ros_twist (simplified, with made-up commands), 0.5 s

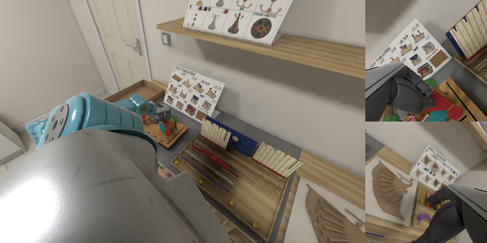R 395 -339 1074, 0 0 -100, 100 0 0, 96, tips 15 -12 123, 21 106 124, 4 106 125. L 273 598 927, 9 4 -100, -92 -38 -9, 0, tips 15 -41 124, 21 -55 125, 4 -55 125. Base. Head 60 45. Camera 74 70 1487, 35 61 -71, 87 -50 0

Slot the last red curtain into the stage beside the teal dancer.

right_twist: {linear: {x: 0.000, y: 0.000, z: 0.000}, angular: {x: 0.00, y: 0.00, z: 0.00}}
right_gripper: {position: 0.096}
right_thumb: {thumb_x: 0.000, thumb_y: 0.000, thumb_z: 0.000}
right_index: {index_x: 0.000, index_y: 0.000, index_z: 0.000}
right_middle: {middle_x: 0.000, middle_y: 0.000, middle_z: 0.000}
left_twist: {linear: {x: -0.003, y: -0.005, z: -0.038}, angular: {x: 0.00, y: 0.00, z: 0.00}}
left_gripper: {position: 0.000}
left_thumb: {thumb_x: 0.000, thumb_y: 0.000, thumb_z: 0.000}
left_index: {index_x: 0.000, index_y: 0.000, index_z: 0.000}
left_middle: {middle_x: 0.000, middle_y: 0.000, middle_z: 0.000}
cmd_vel: {linear: {x: 0.000, y: 0.000}, angular: {z: 0.000}}
head: {pan: 0.00, tilt: 0.00}
